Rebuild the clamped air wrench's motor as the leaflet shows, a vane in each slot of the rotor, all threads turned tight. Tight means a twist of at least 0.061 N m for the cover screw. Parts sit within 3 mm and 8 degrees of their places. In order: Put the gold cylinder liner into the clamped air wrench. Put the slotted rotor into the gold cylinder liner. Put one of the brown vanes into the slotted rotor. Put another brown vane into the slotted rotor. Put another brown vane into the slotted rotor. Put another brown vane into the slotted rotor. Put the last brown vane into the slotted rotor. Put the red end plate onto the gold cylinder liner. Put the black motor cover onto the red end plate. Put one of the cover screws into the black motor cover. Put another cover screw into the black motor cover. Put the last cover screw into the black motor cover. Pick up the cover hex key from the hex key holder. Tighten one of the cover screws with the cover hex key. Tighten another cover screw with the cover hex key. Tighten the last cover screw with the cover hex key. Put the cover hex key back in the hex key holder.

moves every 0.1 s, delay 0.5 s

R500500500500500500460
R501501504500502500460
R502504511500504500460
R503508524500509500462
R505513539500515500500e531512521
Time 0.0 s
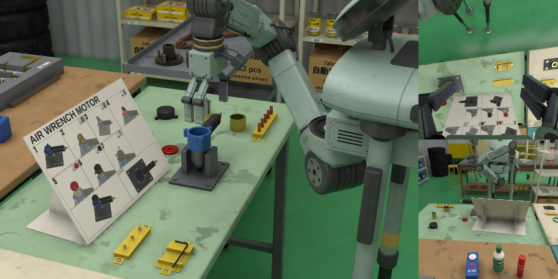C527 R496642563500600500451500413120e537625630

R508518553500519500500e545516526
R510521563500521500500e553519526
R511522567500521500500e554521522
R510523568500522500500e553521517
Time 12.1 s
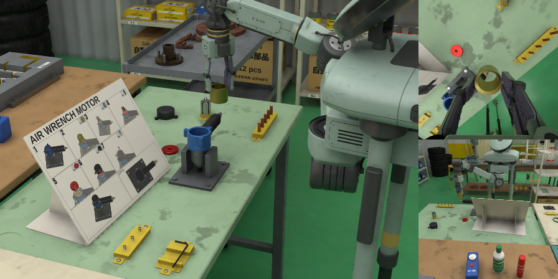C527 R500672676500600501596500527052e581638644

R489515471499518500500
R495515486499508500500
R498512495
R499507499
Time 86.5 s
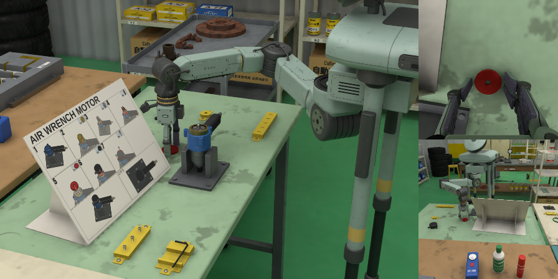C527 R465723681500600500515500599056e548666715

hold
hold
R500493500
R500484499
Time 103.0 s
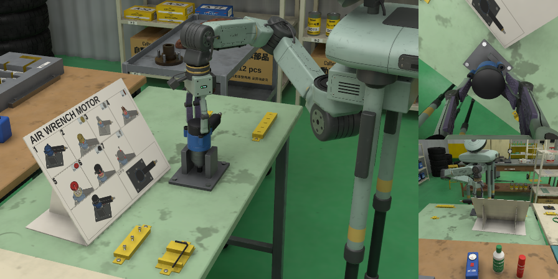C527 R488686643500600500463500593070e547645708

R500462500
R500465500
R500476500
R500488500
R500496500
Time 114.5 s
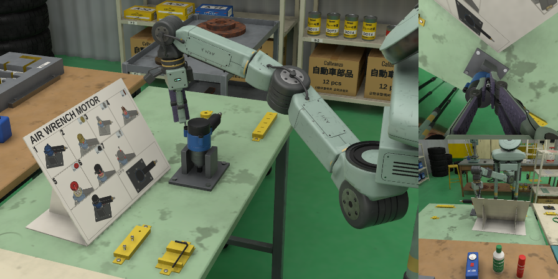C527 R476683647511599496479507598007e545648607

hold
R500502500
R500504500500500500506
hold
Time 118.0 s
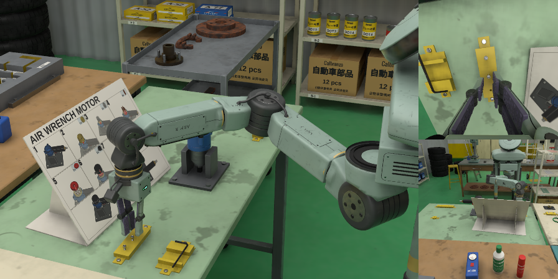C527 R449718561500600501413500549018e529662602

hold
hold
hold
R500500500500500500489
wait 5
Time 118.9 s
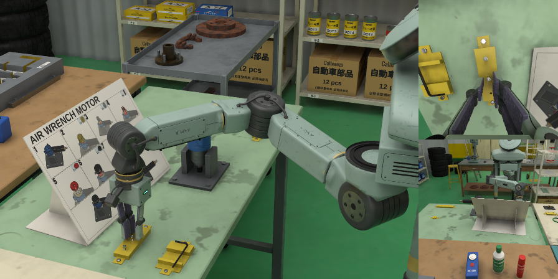C527 R449719561500600500413500549018e530662602

R500500501500500500497
hold
hold
hold
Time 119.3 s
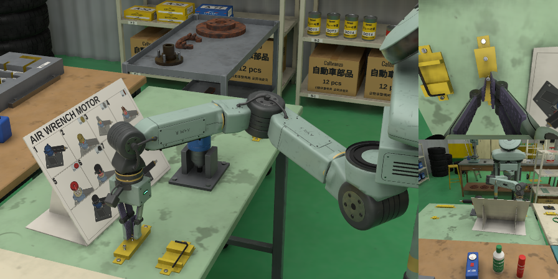C527 R449719561500600500413500549008e530662602

hold
hold
R500494500
R501486502
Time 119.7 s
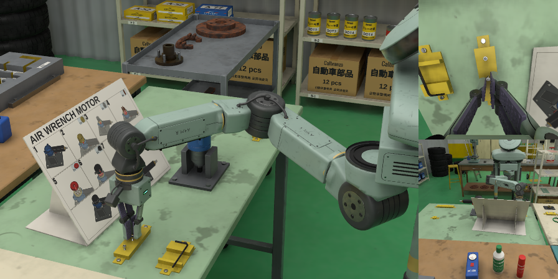C527 R449719561500600500413500549007e530662602

R506477510499502500500
R512471521499505500500
R519466535499510501500
R525463545499514501500
R529465551498517501500
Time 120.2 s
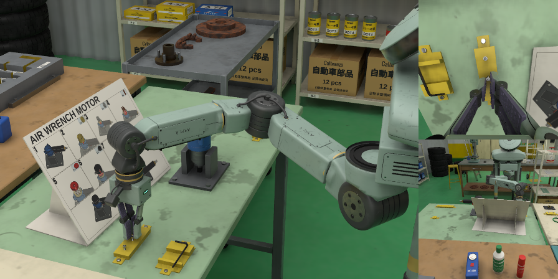C527 R449717561500600500413500549007e530661602

R530468552498517501500
R530470553498517501500
R531471554498517501500
R532472557498518501500
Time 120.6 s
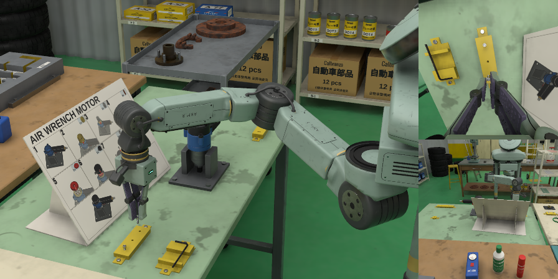C527 R455705571499600499418499557007e541655607

R532475556498517500500
R532476558498518500500
R533478558498518500500
R533481558498518500500
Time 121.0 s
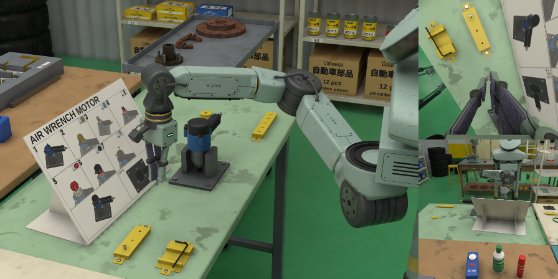C527 R469690596495600496437500577007e558650612

R533483559498517500500
R531488556498517500500
R528492551498516500500
R522499541499513500500
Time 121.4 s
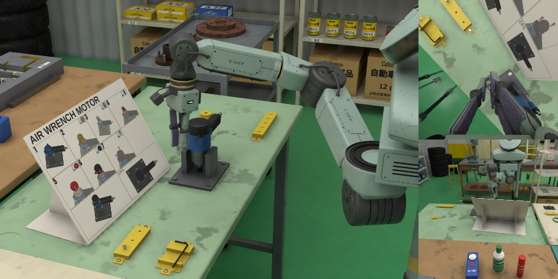C527 R482680619493600494458502591007e571647614

R516505529499509500500
R508513516500505500500
R502518506
R498518500
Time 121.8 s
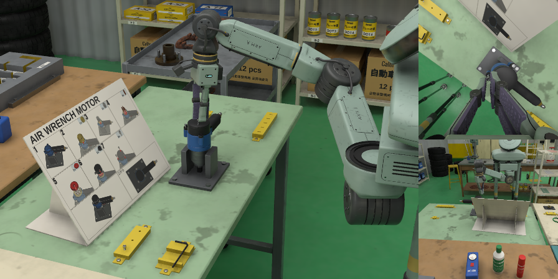C527 R493675640492599492478506597007e578646614

R498514499
R499507499
hold
hold
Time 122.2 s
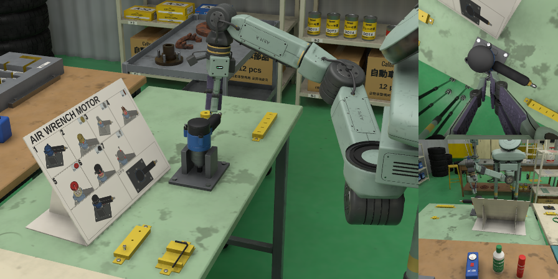C527 R499679650490599492489507599007e580649615

hold
hold
hold
hold
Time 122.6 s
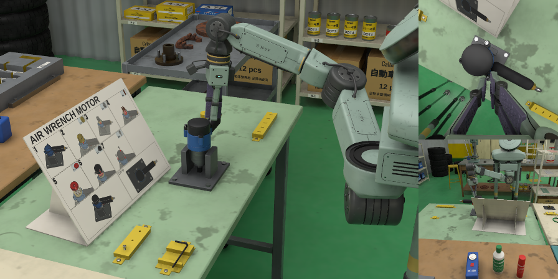C527 R499683650490599492489507599007e581651616

R499501499500501500500
R499502499500502500500
R500503500
R500504500500501500500
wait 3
R500502500
R500504500500500500505
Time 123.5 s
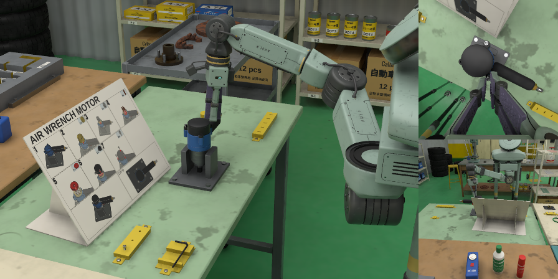C527 R498684650490599493491507599007e581651616

hold
hold
hold
hold
hold
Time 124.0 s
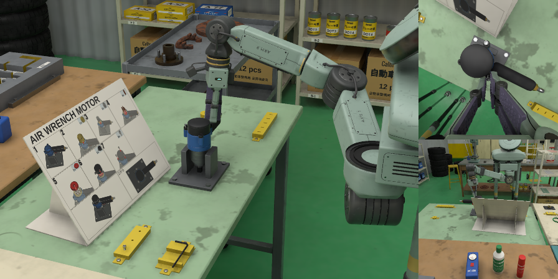C527 R498685650490599493491507599007e582652616

R501494501
R501487501500500500506
R499482497500501500500
R496482491500502500500
R489487478500505499500
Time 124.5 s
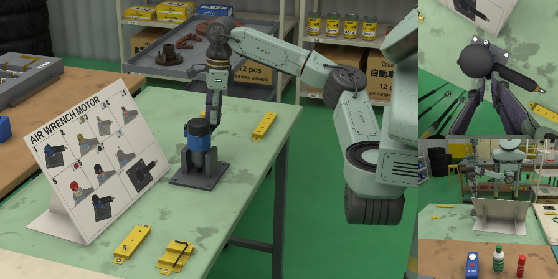C527 R498685650490599493491507599012e582652616

R481494464500509498500
R474502450500512497500
R470506442500514497500
R468509439500515498500
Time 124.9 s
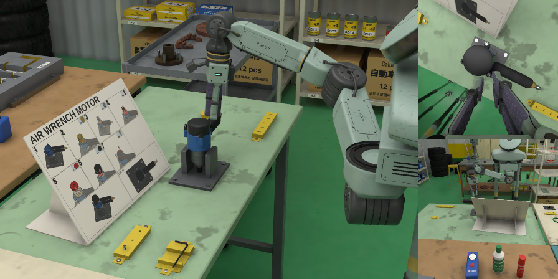C527 R498678648490599493494507600018e580649615

R468510440499515498500
R468512439499516498500
R469512440500516498500e471496494
R469513441500515498500e465506496
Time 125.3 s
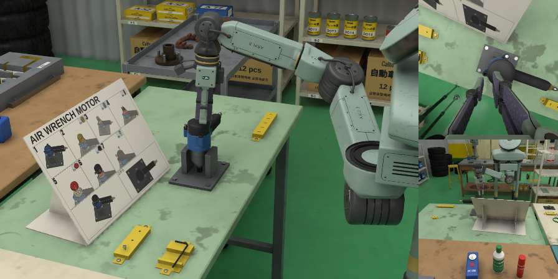C527 R488679630493600495509506599018e577645614

R468515441500515498500e461508494
R468517442500515499500e461502489
R468518440500516499500e457504486
R469519441500516499500e454511485
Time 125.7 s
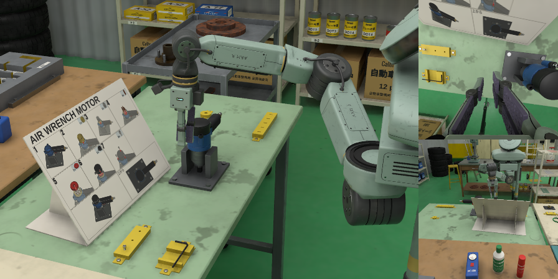C527 R476683605495600496531505595018e567642611

R470522443500516498500e454511482
R471526445501515498500
R473530448501515499500
R477536457501513500500
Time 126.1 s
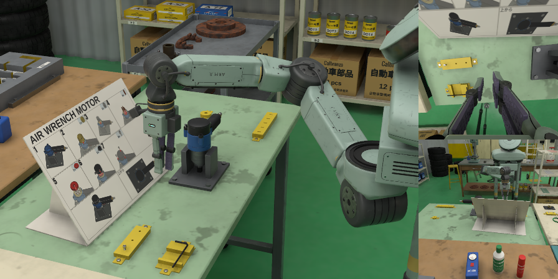C527 R463690581497600498550503586018e550644607

R483538469500510500500
R490536482500506500500
R496532492500503500500
R499523499
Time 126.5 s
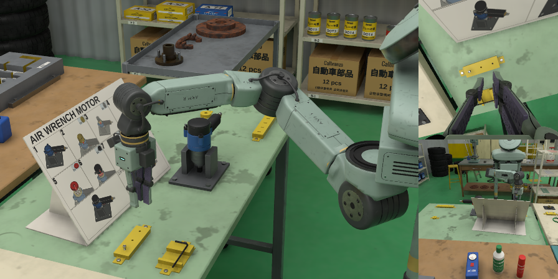C527 R451701557500600500568500573018e531648598

R500515501
R500507501
hold
hold
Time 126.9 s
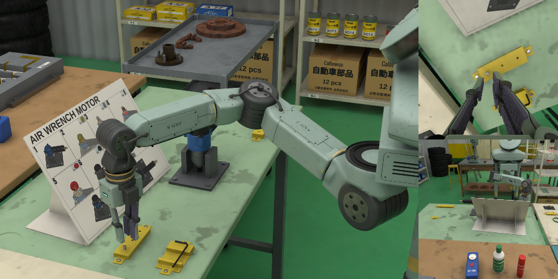C527 R446715549501600501575499566018e523653594

hold
hold
hold
hold
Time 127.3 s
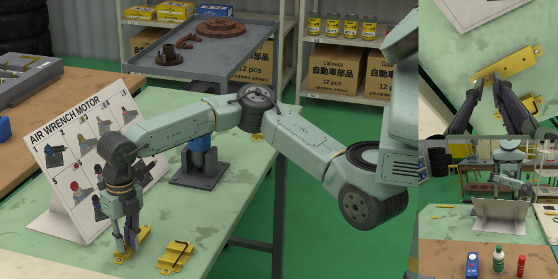C527 R446719549500600500575500566018e523655594

hold
R499500500500500500489
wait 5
R500500500500500500497
hold
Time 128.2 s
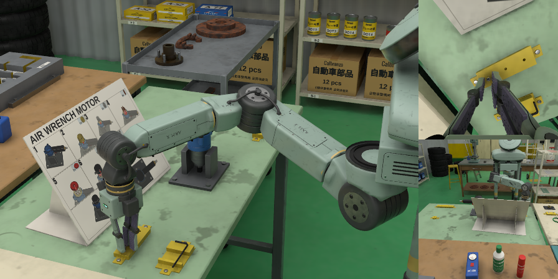C527 R445719549500600500575500566008e523655594

hold
hold
hold
R500493500
R501484501500501500500
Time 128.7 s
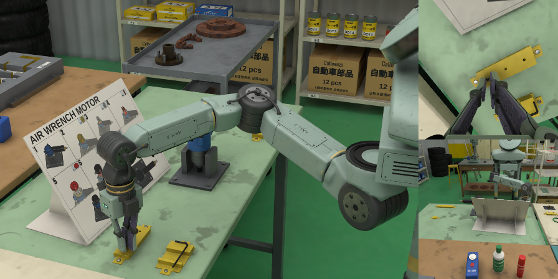C527 R445719549500600500575500566007e523655594

R505470508500504501500
R510461519501508501500
R518457534501514500500e526484514
R525460545501519500500e532494521
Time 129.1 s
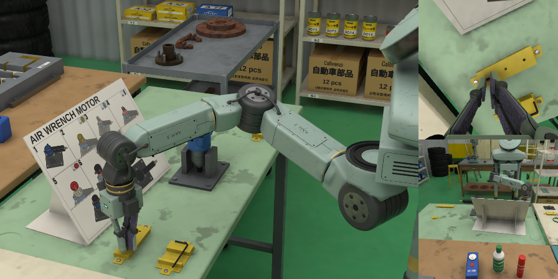C527 R446718549500600500575500566007e523654594

R529465553502522500500e538492522
R531469557503523500500
R531472558503523500500
R532475559502523501500
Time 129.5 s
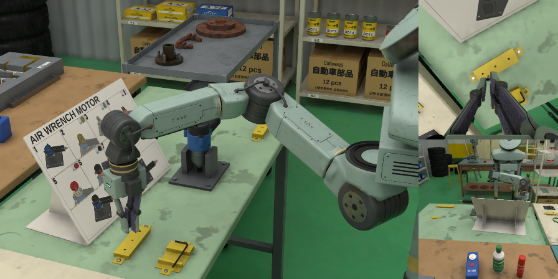C527 R450704556499600501582500557007e530648597

R533476560502524501500
R533477561503524501500
R532479560503523502500
R532480561503523502500e532504509
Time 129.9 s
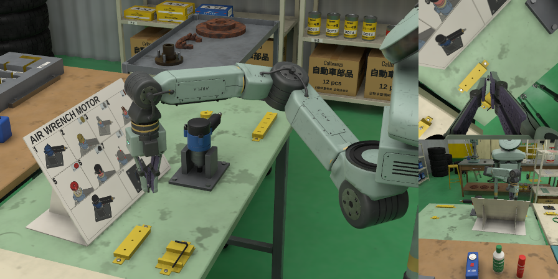C527 R462690579499600505596500528007e547643605

R532483559502524502500e527509509
R528488553502522502500e521505506
R523494544502518501500e519499502
R518500534502513501500
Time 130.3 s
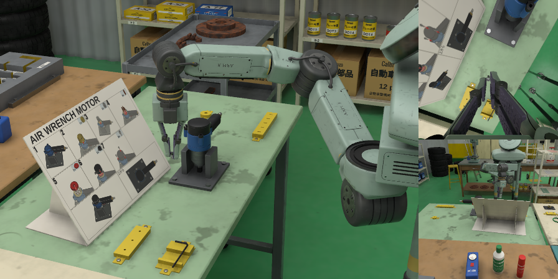C527 R475681603498600508600502496007e564638608

R509510521501507501500
R503516509
R500518503
R499514502
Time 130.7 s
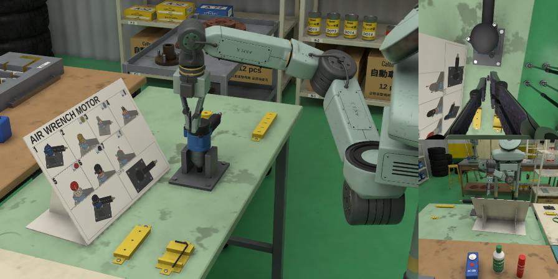C527 R487675625498599511594506466007e574640611

R500508501
hold
hold
hold
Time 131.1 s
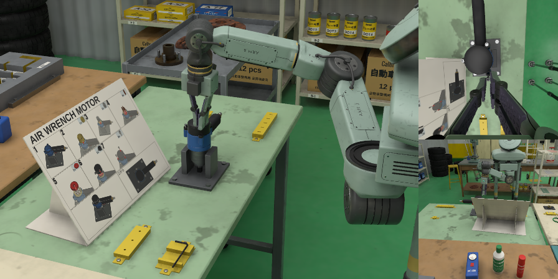C527 R489681631498599512591507460007e577642612

hold
hold
hold
R499501500500501500500
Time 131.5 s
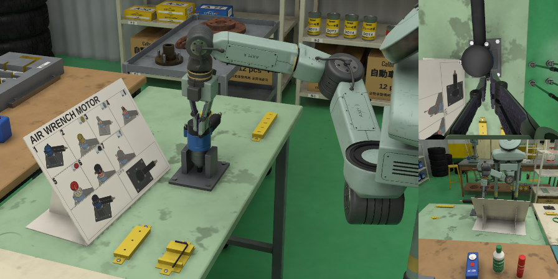C527 R489683631498599512591507460007e578643613

R499502500
R499503500
R500504500
R500503500
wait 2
R500502500
R500504500500500500505
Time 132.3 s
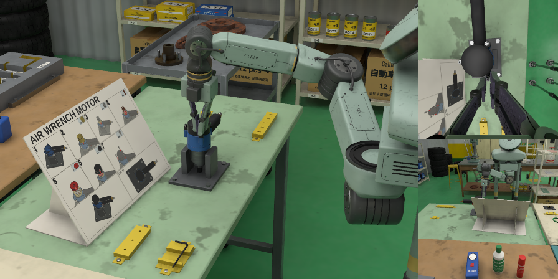C527 R489684631498599512591507459007e578643613

hold
hold
hold
hold
hold
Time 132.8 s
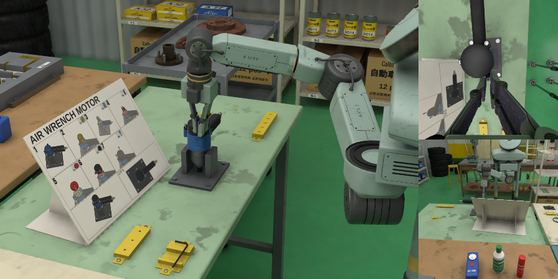C527 R489685631498599512591507459007e578644613

R500493499
R500486497500500500526
R500483492
R499486485
R497495469499499500500
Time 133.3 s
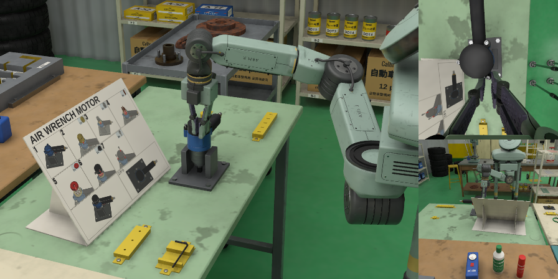C527 R489685631498599512591507459012e578644613

R496506453499499501500
R495516440499499501500
R495520434498498502500e497503501
R494524429497498502500e488517507
